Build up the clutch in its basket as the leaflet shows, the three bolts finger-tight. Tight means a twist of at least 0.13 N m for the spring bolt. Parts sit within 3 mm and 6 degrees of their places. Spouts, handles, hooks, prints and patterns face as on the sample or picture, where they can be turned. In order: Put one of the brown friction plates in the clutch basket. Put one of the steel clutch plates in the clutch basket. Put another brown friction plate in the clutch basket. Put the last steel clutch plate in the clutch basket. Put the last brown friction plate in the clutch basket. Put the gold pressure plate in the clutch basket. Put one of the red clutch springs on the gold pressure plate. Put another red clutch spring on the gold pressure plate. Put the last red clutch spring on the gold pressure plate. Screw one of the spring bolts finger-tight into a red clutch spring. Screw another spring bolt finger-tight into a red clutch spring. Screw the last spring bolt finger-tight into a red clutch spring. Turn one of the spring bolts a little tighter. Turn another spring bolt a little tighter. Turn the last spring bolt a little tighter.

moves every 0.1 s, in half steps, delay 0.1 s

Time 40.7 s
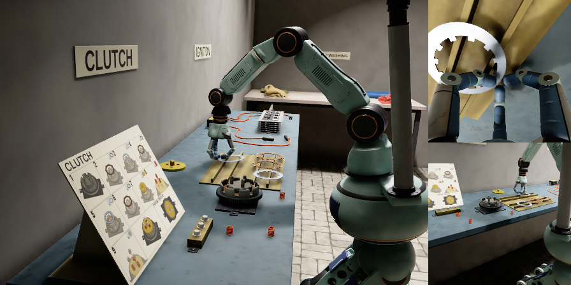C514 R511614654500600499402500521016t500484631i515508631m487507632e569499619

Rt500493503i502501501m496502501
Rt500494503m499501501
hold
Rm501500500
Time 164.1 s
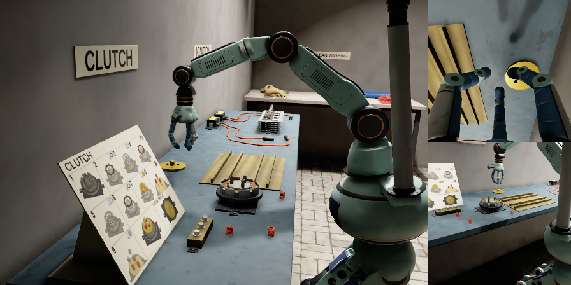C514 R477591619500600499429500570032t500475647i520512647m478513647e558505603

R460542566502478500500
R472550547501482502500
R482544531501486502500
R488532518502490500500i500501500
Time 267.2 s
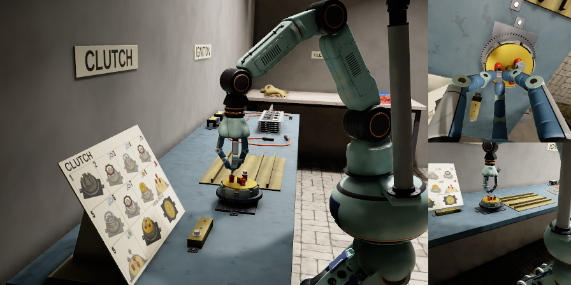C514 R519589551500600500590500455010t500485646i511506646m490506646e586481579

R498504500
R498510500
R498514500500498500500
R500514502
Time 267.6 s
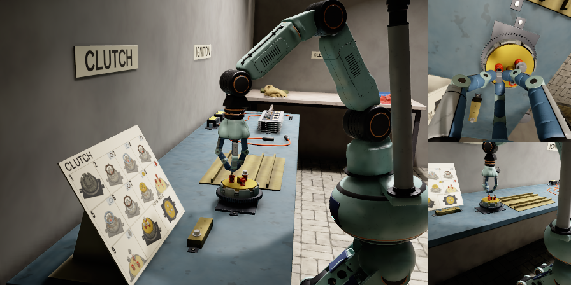C514 R519591551500600500590500456010t500485646i511506646m490506646e585481578

R500512502500500502500
R500510500
R500508500i493496496m504497498
hold
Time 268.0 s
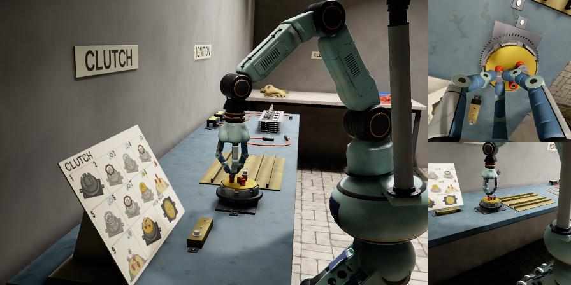C514 R519593551500600500590500456010t500486646i511506646m490507646e584482578

hold
R498502500500530500500t500504498i492495495m506496496
R498502500500562500500t500505498
R498502500500584500500i491495495
R498502500500596500500
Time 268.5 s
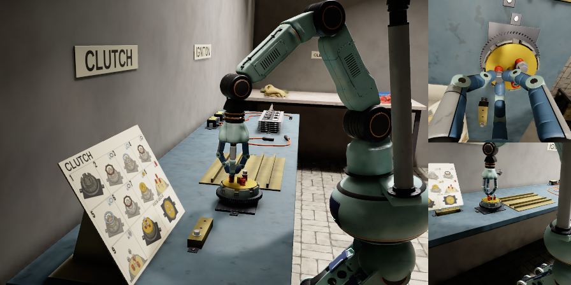C514 R519593551500600500573500431009t500486646i511506646m490506646e584482578

R498502500500602500500
R498502500500602500500i491496495
R498502501500602500500
R498502501500602500500
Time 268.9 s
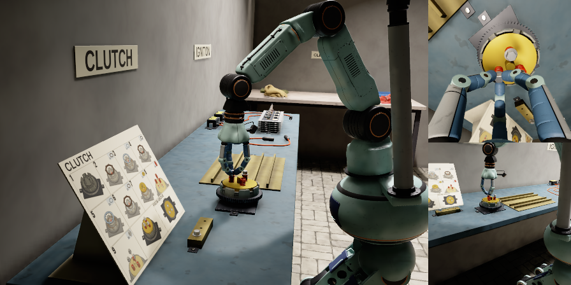C514 R519593551500600500514500401009t500486646i511506646m490506645e584482578

R498502501500602500500
R498500501500602500500
R498500501500604500500
R500502502500602500500
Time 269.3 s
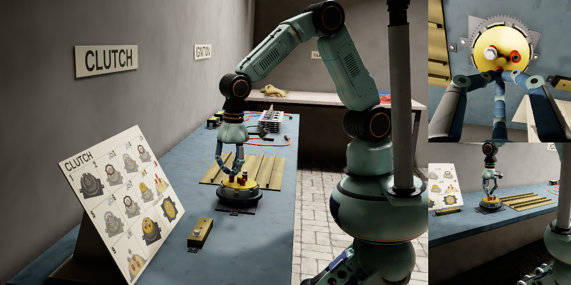C514 R518593551500600500441500419009t500486646i511506646m490506645e584482578

R500500502500602500500
R500500502500602500500
R500500500500604500500
R500500500500602500500
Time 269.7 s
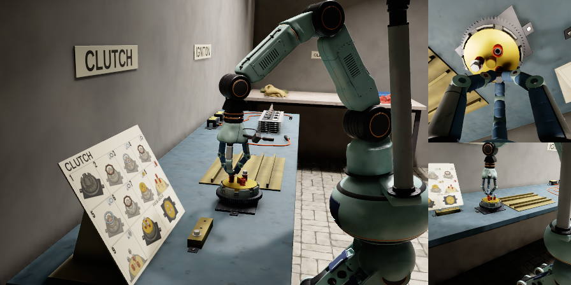C514 R518593551500600500400500494009t500486646i511506645m490506645e584482578

R500500500500602500500
R500500500500602500500
R500500500501604502500
R500500500502602500500
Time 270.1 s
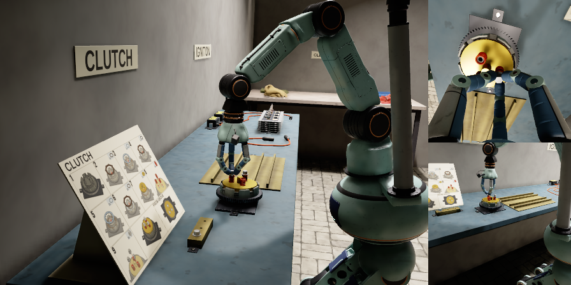C514 R519593551500600499418500558009t500486646i510506645m490506646e584482578

R502500500500604500500
R500500500500602502500
R500500500500602502500
R500500498500602500500i492497496m506496497
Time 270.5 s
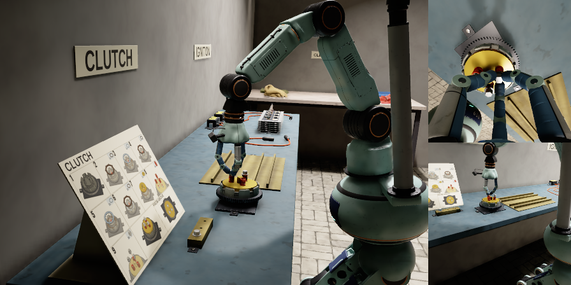C514 R519593551499600500482500598009t500486646i510506645m489506646e584482578

R500500498500602500500
R500500498500602500500
R500500498500594500500
R500500500500580500500
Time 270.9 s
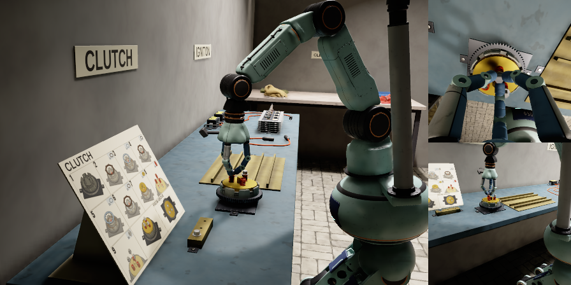C514 R519593551500600500556500583009t500486646i510507646m490507646e584482578

R500500500500548500500
R500500500500516500500
Rt500502499i495497497m505496498
Rm504497498
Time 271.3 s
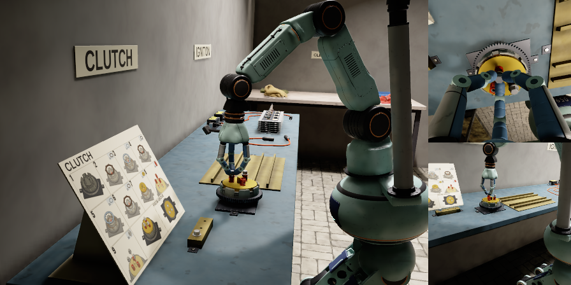C514 R519593551500600500583500556009t500486646i510507645m489506646e584482578

R500500498500498500500i496498498m503498498
R498500500500488500500t500501500i498499500m501499500
R498500500500470500500t500499500i500501500m499501500
R500500500500438500500t500497500i503501500m497502500
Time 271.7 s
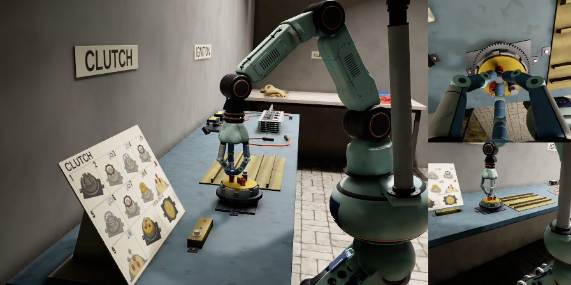C514 R519593551500600500579500562011t500486646i511508646m489507646e584482578

R500500500500408500500t500496500i503501500
R500500500500398500500
R498500500500396500500t500499500i501501500m499501500
R500500500500396500500i502501500m498501500
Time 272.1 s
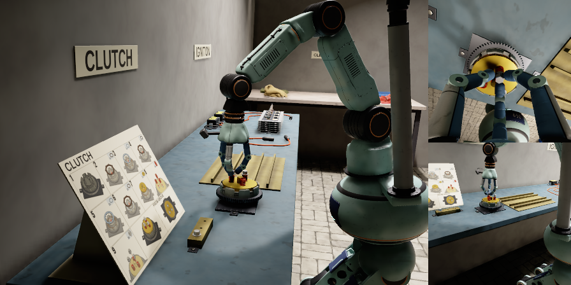C514 R519593551500600500523500597017t500482646i513509646m486508646e584482578

R500500500500394500500t500499500i503501500m498501500
R500500500500396500500m498501500
R500500500500394500500
R500500500500394500500
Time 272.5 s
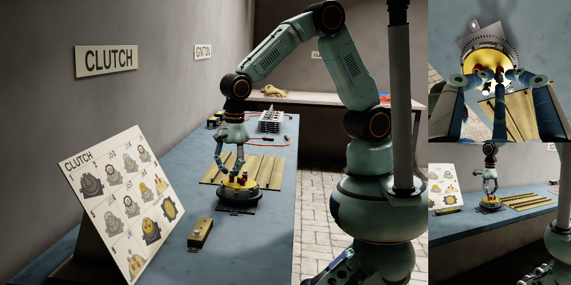C514 R519593551499600500438500578021t500481646i516510646m484510646e584482578

R498500500500396500500
R498500500500394498500
R500500500500396498500
R500500500500394500500
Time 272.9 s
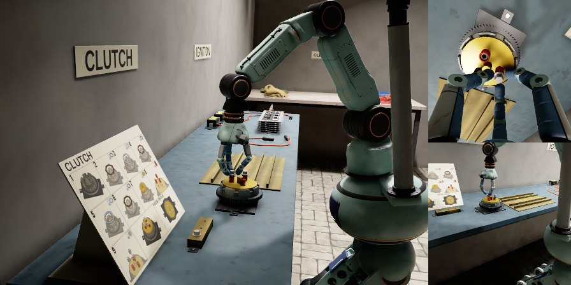C514 R519593551500600500402500520022t500481646i516510646m484510646e584482578

R500500500500394500500
R500500500500394500500
R500500500500394500500
R500500500500394500500
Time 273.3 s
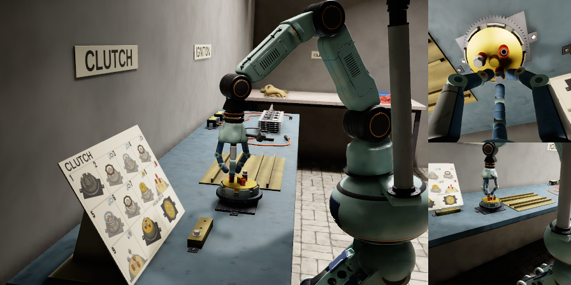C514 R519593551499600500417499444022t500481646i516510646m484510646e584482578

R500500500500394498500
R500500500500394498500
R500500500500394500500
R500500500500396500500
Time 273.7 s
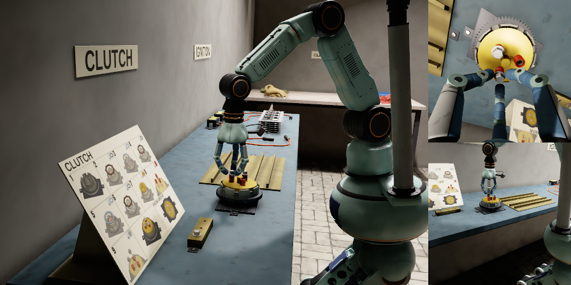C514 R519593551500600500483500401022t500481646i516510646m484510646e584482578

R500500500500396500500
R500500500500394500500
R500500500500396500500
R500500500500402500500
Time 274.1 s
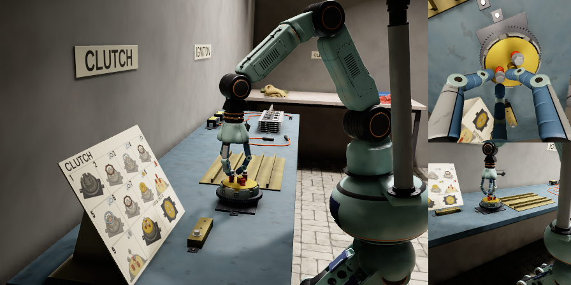C514 R519593551500600500558500419022t500481646i516510646m484510646e584482578

R500500500500418500500
R500500500500452500500
R500500500500484500500
hold
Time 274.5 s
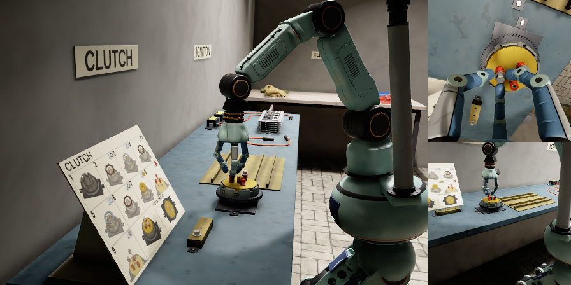C514 R519593551500600500590500456022t500481646i516510646m484510646e584482578

hold
Rt500504500i497498500m503498500
hold
Ri497498500
Rt500504500i496498500m503498500
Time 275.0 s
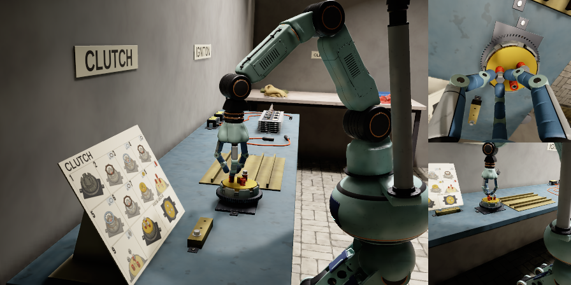C514 R519593551500600500590500456015t500485646i514508646m486508646e584482578

Rt500504500i496498500m503498500
Ri496498500m503498500
Ri501500500m504498500
Rt500503498i494496497m505497497
Rt500508496i488493493m511494494
Rm510494493
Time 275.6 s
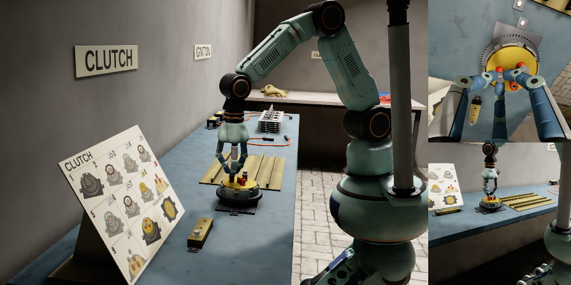C514 R519593551500600500590500456010t500488646i512507647m489507646e584482578

R500500500500516500500t500508496
R500500500500544500500
R500500500500572500500
R500500500500590500500
